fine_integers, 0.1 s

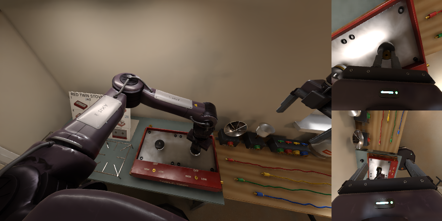R 489 -273 416, 0 0 -100, -90 -44 0, 110. L 474 -20 110, 11 -4 -99, -30 -95 0, 23. Base. Camera 133 28 693, 66 26 -70, 36 -93 0
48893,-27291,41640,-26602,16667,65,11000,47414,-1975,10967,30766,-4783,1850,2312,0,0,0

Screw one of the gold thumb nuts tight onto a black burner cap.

48878,-27288,41644,-26609,16671,66,11000,47453,-1889,10391,30761,-4789,1866,1196,1,9,-3
